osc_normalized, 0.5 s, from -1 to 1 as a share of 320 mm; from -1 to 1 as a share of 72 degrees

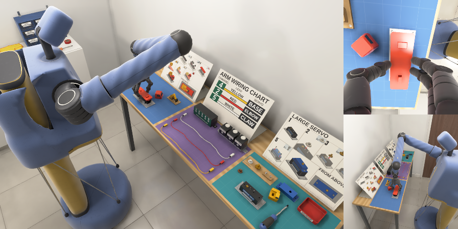R 548 139 67, -2 0 -100, -99 -14 2, 48, tips 0 -36 176, 15 35 178, -15 34 177. Base. Camera 48 -1158 1154, 36 63 -69, 87 -50 0

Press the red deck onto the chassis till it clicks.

[0.000, 0.001, -0.028, 0.000, -0.004, -0.005, 0.57, 0.000, 0.000, 0.000, 0.000, 0.000, 0.000, 0.000, 0.000, 0.000, 0.000, 0.000, 0.000]
